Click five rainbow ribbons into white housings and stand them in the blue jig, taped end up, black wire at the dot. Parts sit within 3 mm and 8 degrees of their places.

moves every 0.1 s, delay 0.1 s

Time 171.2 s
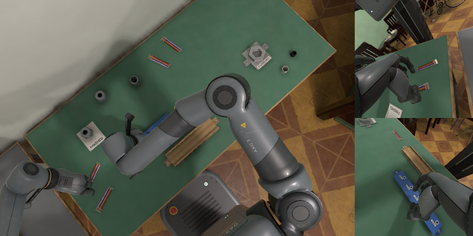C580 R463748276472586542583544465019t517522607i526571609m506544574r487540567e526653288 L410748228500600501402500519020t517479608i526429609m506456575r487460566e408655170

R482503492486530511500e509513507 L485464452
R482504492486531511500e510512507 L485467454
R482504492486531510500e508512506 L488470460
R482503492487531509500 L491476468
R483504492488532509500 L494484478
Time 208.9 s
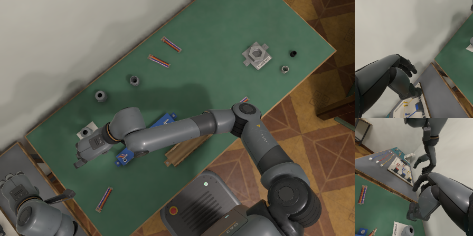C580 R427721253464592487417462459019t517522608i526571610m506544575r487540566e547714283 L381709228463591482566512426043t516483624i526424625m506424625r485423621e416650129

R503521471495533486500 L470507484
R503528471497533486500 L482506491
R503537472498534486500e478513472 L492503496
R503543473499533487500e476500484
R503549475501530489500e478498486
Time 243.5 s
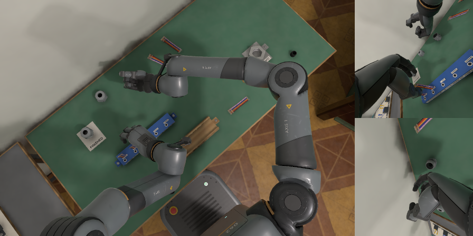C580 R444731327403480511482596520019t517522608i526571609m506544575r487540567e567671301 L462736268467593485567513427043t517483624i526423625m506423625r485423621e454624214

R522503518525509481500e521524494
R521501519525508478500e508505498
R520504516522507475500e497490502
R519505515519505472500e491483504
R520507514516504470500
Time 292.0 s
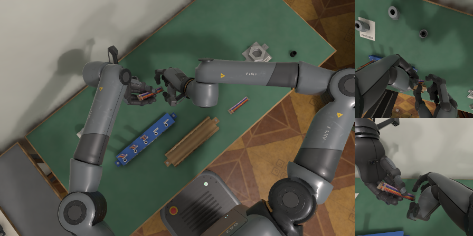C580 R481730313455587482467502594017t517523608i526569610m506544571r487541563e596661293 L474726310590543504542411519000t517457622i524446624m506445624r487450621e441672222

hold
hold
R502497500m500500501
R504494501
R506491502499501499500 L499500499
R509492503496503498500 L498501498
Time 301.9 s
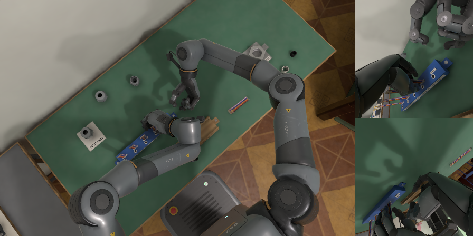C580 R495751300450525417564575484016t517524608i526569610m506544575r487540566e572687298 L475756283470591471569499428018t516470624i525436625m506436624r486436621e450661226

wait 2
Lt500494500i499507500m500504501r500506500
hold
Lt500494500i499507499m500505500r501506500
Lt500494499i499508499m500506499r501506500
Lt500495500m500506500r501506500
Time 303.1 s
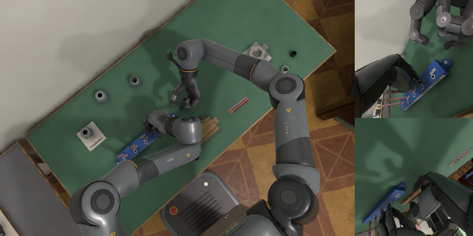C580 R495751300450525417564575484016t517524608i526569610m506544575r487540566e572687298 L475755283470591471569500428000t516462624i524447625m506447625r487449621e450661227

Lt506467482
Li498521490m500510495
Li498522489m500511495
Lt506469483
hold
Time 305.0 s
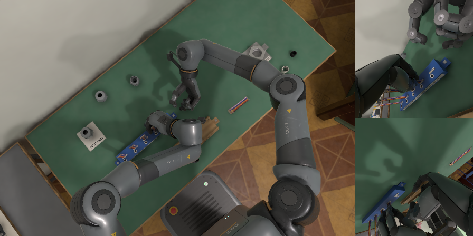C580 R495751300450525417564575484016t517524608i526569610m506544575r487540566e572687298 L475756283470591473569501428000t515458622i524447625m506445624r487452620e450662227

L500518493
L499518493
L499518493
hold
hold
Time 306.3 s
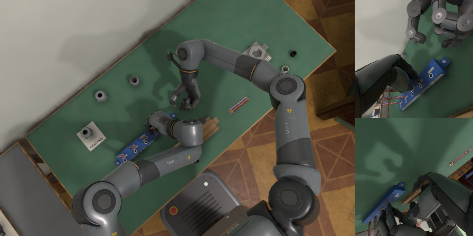C580 R495751300450525417564575484016t517524608i526569610m506544575r487540566e572687298 L476757283469591473569502428000t514457621i524446625m506444625r487452620e451662227

L499506498
L499504499
L500503499e502499501
L500502499e503496501
Le500500500
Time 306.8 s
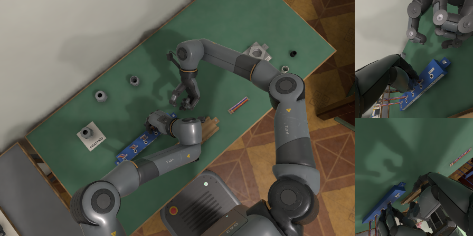C580 R495751300450525417564575484016t517524608i526569610m506544575r487540566e572686298 L475757283470591472569500428000t515457622i524446625m506444625r487452620e451662227

hold
hold
hold
hold
hold
hold
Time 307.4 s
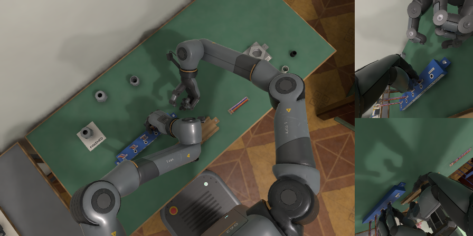C580 R495751300450525417564575484016t517524608i526569610m506544575r487540566e572686298 L475756283470591472569500428000t515457622i524446625m506444625r487452620e451662227

hold
L501502498
hold
L501502498
hold
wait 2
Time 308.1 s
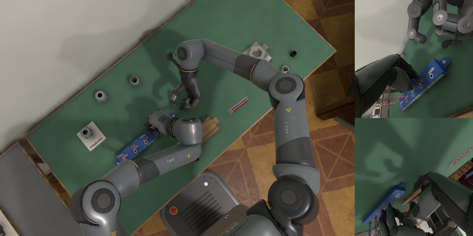C580 R495751300450525417564575484016t517524608i526569610m506544575r487540566e572686298 L476756283470591472569500428000t515457622i524446625m506444625r487452620e451662227

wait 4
L501502498t503484493i499512495m500506497
Lt501500500i500501500m500501500
Lt500501500i500499500m500499500r500499500
L501502498t500501500i500499500m500498500r500498500
Lt500501500i500498500m500497500r500497500
Lt500502500i500498500m500497500r500496500
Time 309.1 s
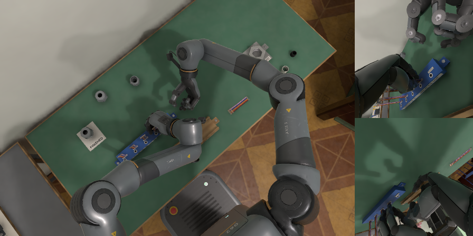C580 R495751300450525417564575484016t517524608i526569610m506544575r487540566e572686298 L476757283471591471569500428000t514460622i524444626m506442625r487450620e451662227

Lt501509501i501489500m500494500r499489500
Lt502509501i501492499m500496500r499489500
Li500495499r499491501
Li500500499r500495501
Li500501500
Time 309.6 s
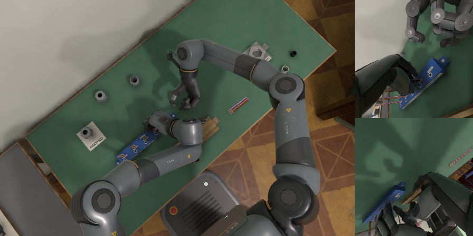C580 R495751300450525417564575484016t517524608i526569610m506544575r487540566e572686298 L476757282471591471569499428016t516469623i525436625m506437625r486438621e451662227

Li500501500r500499500
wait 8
L499499500
hold
L499498501
L498497502
L498497502
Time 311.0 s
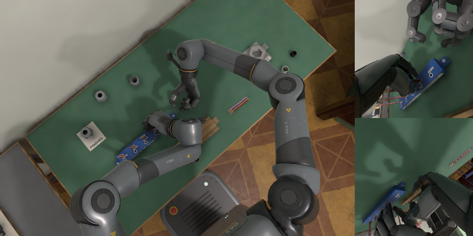C580 R495751300450525417564575484016t517524608i526569610m506544575r487540566e572686298 L476757283471591471569499428016t516469623i525437625m506437625r486437621e450662227

L499498501
hold
hold
hold
Lt500497501i499505500m500506500r500505500
hold
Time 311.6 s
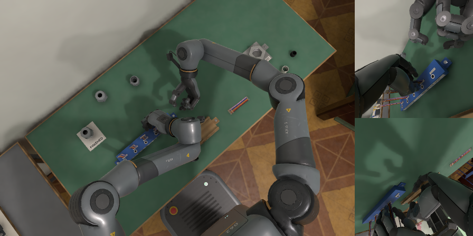C580 R495751300450525417564575484016t517524608i526569610m506544575r487540566e572686298 L475756283471591471569499428016t516469623i525437625m506437625r486437621e450661226

Lt500496500i499506499m500506499r500505500
Lt500494500i499506500m500507499r500506500
Lt500494500r500505500
Li500505500m500505500r500506500
Lt501499500i500502500m500501500r500505500
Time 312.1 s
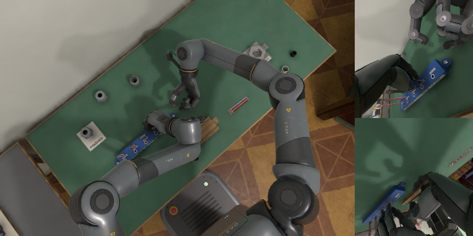C580 R495751300450525417564575484016t517524608i526569610m506544575r487540566e572686298 L475756283471591471569499428001t516463624i524445625m506446625r487446621e450661226

Lt501495498i500503499m500501499r500505500
Lt501491497i500504498m500502498
Lt501492497
Lt501492497i500505498m500504498r500502500
Lm500504499
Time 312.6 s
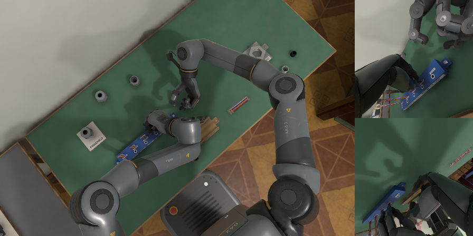C580 R495751300450525417564575483016t517524608i526569610m506544575r487540566e572686298 L475756283471591471569499428000t517461623i524447624m506446624r487451621e450661226

hold
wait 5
L500499500t500496499i500502499m500502499
Lt500499500i500501500m500501500
Lt500501500i500499500m500499500r500499500
Lt500501500i500498500m500498500r500498500
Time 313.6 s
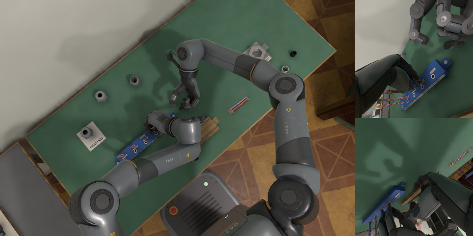C580 R495751300450525417564575484016t517524608i526569610m506544575r487540566e572686298 L475756283471591471569499428000t516462624i524447624m506447625r487452621e450661226

Lt500502500i500497500m500497500r500497500
Lt500503500i500497500m500497500r500496500
Lt500507500i501492500m500491500r499493499
Lt501505500r499490500
Lr499492500
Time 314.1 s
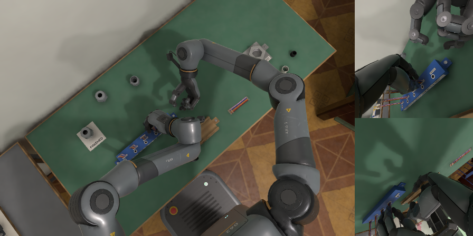C580 R495751300450525417564575484016t517524608i526569610m506544575r487540566e572686298 L475756283471591471569499428007t516466624i524443624m506442625r487448621e450661226

Lm500498500r499492500
hold
hold
hold
hold
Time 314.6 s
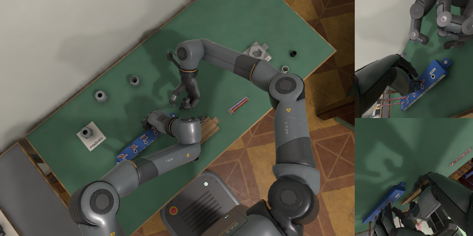C580 R495751300450525417564575484016t517524608i526569610m506544575r487540566e572686298 L475756283471591471569499428016t517469624i525437624m506436625r486437621e450661226

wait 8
R504500501503499501500t500498500i500502499 L500498500t500506500i501494500m500495500r500495500
R509500503508498503500 L500495500t500511500i501489500m500490500r499489500
R518500506514496505500t500498500 L501490501t500513500i501487500m500488500r499489500
R526500508520493507500i500501500 L503484502r499491500
R532501509525490508500 L505477503
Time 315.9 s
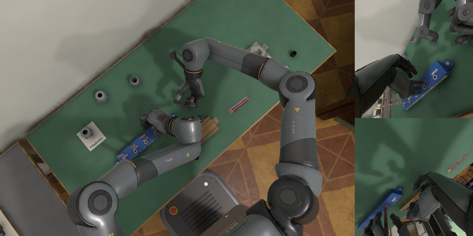C580 R501752302452535419560580498019t517522608i526571609m506544575r487540566e578683298 L475752284471591471569499428038t517480624i526426624m506426625r485426621e450660226

R536501509529488509500 L506470504e501483498
R538501510530486509500 L504466503e501479497
R538501509529484508500 L501465498e496479494
R538501508528482506500 L492467489e486478488
R538501507527481505500 L482471480500499500500e478477482
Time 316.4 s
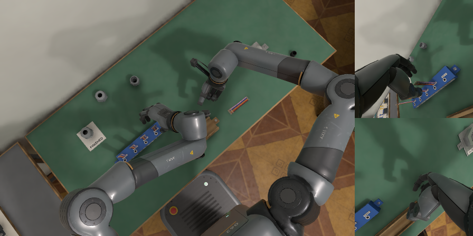C580 R521754308462567436540574554019t517522608i526571609m506544575r487540566e601668291 L477736284471591472569500427043t517483624i526423624m506424625r485423621e449651224

R537501506526479504500 L474476470e471477475
R537502505525478503500 L469479463e467478468
R538502505524477501500 L470482464e470481467
R538503504524477499500 L475485469e476484470
R537503504523476498500 L482490478
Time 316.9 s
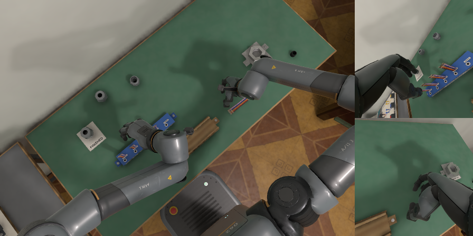C580 R542756313479590462505539592019t517522608i526571609m506544575r487540566e616653277 L463724267471592472569500428043t517483624i526423624m506424625r485423621e434639210

R537504503521475497500 L489494486
R536505503519475495500 L495497493
R533506503517476494500 L498499498
R526508501514481494500
R519509501510487496500
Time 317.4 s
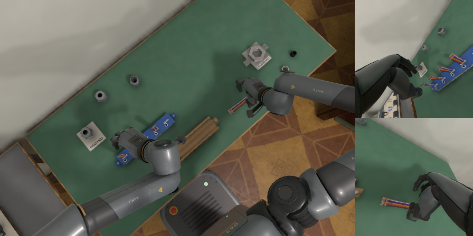C580 R562759315496600492462506593019t517522608i526571609m506544575r487540566e621643266 L459721262471591472569500428043t517483624i526423624m506424625r485423621e429636203

R510508501506492497500
R504507501
hold
hold
hold
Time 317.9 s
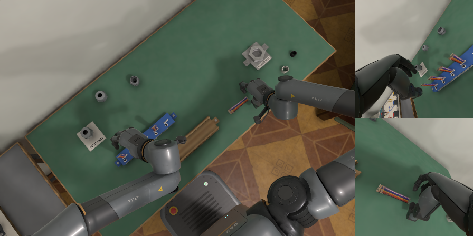C580 R565762316500600500454500589019t517522608i526571609m506544575r487540566e621643265 L459721262471591471569500428043t517483624i526423624m506424625r485423621e429636203

hold
R500500500
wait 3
R500503500
R500506500500499500500
R500510500
R500513501
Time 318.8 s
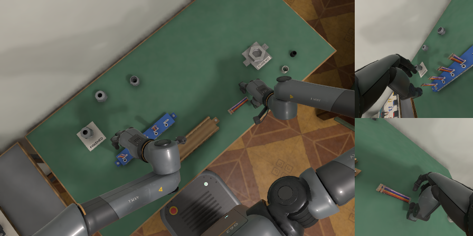C580 R565764316500600500453500588019t517522608i526571609m506544575r487540566e621644266 L459721262471591471569500428043t517483624i526423624m506424625r485423621e429636203

R500512501
R499510500
R500507499
R500504499
R500501500501500500500
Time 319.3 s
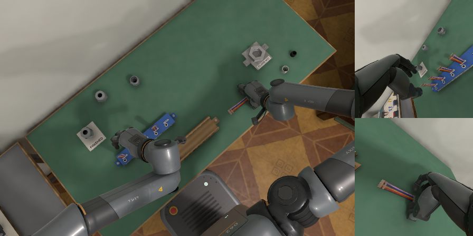C580 R565770316500600500453500588019t517522607i526571608m506544575r487540566e620648270 L459721262471591471569500428043t517483624i526423624m506424625r485423621e429636203

hold
hold
Rt500503500i500498500
Rt500505500i500496500
hold
Ri500496500
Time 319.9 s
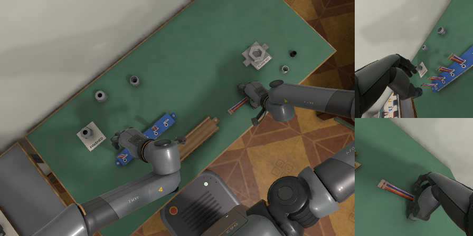C580 R565770316500600500453500588017t517524607i526569608m506544575r487540566e620648270 L459721262471591471569500428043t517483624i526423624m506424625r485423621e429636203

Ri499496500
Ri499496500
Rt500502500i500496500
R500501500t500503500i500496500
Rt500504501i500496501
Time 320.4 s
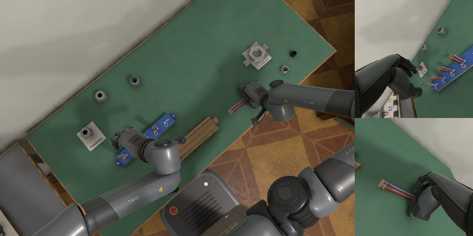C580 R565770316500600500453500588010t517527607i525563608m506544575r487540566e620648270 L459721262471591471569500428043t517483624i526423624m506424625r485423621e429636203

Ri500496501
Rt500503500i500496500
Rt500503500i499495500 L500500501
Rt500499500i500499500
Rt501501499i500498498m500500499
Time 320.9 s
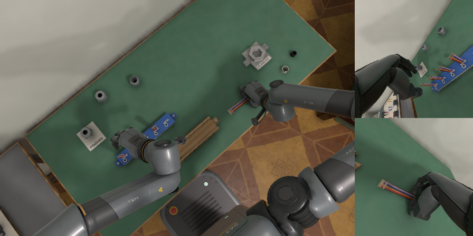C580 R565770316500600500453500588005t517530608i525559609m506544575r487540566e620648270 L459721262471591471569500428043t517483624i526423624m506424625r485423621e429636203

Rt501504498i500496497m500500497r500500497
Rt501505498i500495497
Rm500500497r500500497
Rm500500497r500500497
Rm500500497r500500497
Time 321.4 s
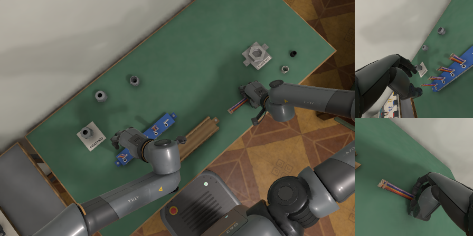C580 R565770316500600500453500588005t517530607i525559609m506544571r487540563e620648270 L459721262471591471569500428043t517483624i526423624m506424625r485423621e429636203

Rm500500497
Rm500500497r500500497
Lt500502500i500498500m500498500r500498500
R500500500m500500497r500501497
R500498500
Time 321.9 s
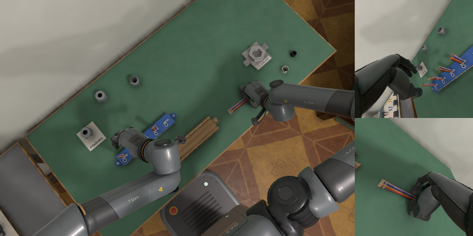C580 R565770316500600500453500588005t517530607i525559609m506544567r487540559e620648270 L459721262471591471569500428045t517484624i526423624m506423625r485422621e429636203

R500494500m500500497
R499489499499500501500m500501498r500501499
R493483496497501504500
R485478493496503508500
R475473491494505514500
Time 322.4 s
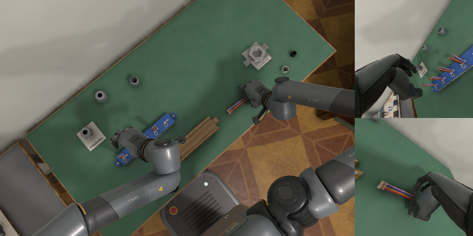C580 R563764315496600498454500589006t517530607i525559609m506545564r487542557e621645267 L459721262471591471569500428047t517485624i526422624m506422625r485421621e429636203

R466469490492506519500 L500500501
R458469490490506523500 L501499507500498498500
R453471491490505525500 L502497516500494496500
R449476493491505525500 L505494529499489493500
R445480494491504525500 L509491541498485490500
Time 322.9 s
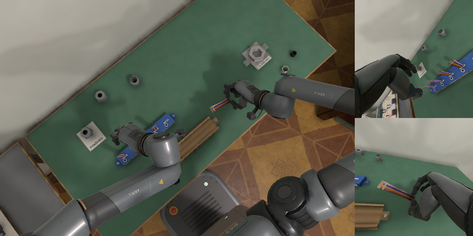C580 R541747309458590484464499593006t517530607i525559609m506545564r487542557e621640264 L459720267476592469574496433047t517485624i526422624m506422625r485421621e430637204

R444481498492504526500 L513488551499480487500
R445481502494506525500 L515486557501477485500e529514530
R446481507496507525500 L513481557504476487500
R445480508497507525500 L510475555506475491500
R444479508500508525500e477530532 L508469550509475495500
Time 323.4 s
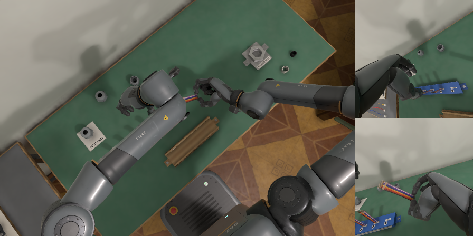C580 R509735310422559480474497596006t517530607i525559609m506545564r487542557e618652274 L467712295512594468591477466047t517485624i526422624m506422625r485421621e443644219

R445480508502509525500e471532533 L507467545511475499500
R450483507503510522500 L508472534510479501500
R457487505503510519500 L511482521507483502500
R468491504503508514500 L510496509504489503500
R479494502502506509500 L509510501502495503500
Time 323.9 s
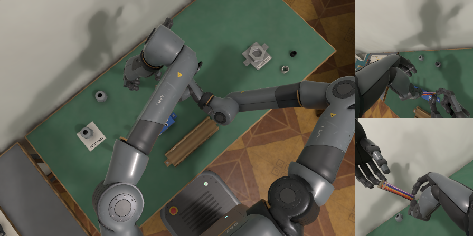C580 R482725314403524496493487599006t517530607i525559609m506545564r487542557e603669290 L473700314522597488598478500047t517485624i526422624m506422625r485421621e466648229

R490497500 L507518498501498502500
L505520497
R500500500500501501500 L503516498
L502510499
R500500500500500500500
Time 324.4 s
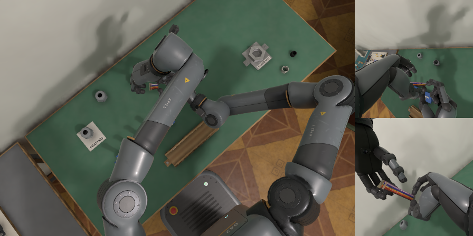C580 R478724315402518501498486599006t517530607i525559609m506545564r487542557e598674292 L476708314520598490598481503047t517485624i526422624m506422625r485421621e467651230

hold
hold
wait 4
L500502500t500494500i500505500m500506500r500505500
L500504499t500488500i499511500m500512500r501511500
L501507499t500488500i499511500m500513500r501511500
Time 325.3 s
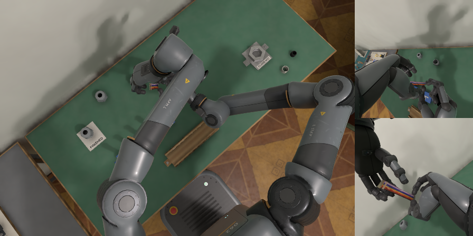C580 R479724315402518501498486599006t517530607i525559609m506545564r487542557e598674292 L476709314520598490598481503045t517484624i526422624m506423625r485422621e467652230

L502509499500501500500t500489500i499511500m500508500r501511500
L503511499t500497500i500504500m500506499r500504500
L502511499t500497500i500504500r500504500e499502499
L501509498t500498499
L501505499t501487496i499507498m500504499
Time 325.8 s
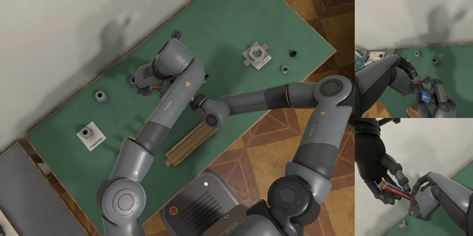C580 R479724315402518501498486599006t517530607i525559609m506545564r487542557e598674292 L477714313519598490598481502019t517471624i525435624m506437624r486435621e467654231

L500502500500500499500t500497499i500501500m500501500
Lt501490497i500505498m500502499
Lt499506502i500497501m500498501
Lt500500501i500501500m500501500
Lt499507502i500497501m500498501
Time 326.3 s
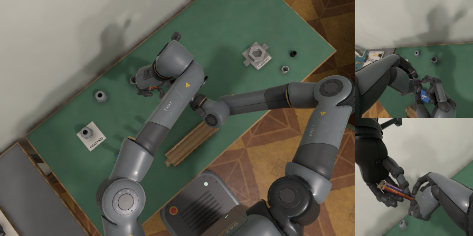C580 R478724315402518501498486599006t517530607i525559609m506545564r487542557e598674292 L477716313520597490598480502006t518462621i525441623m506439624r486437621e466654231

hold
Li500498501
hold
hold
Lt500496500i500505500m500505500r500504500
Li499506500
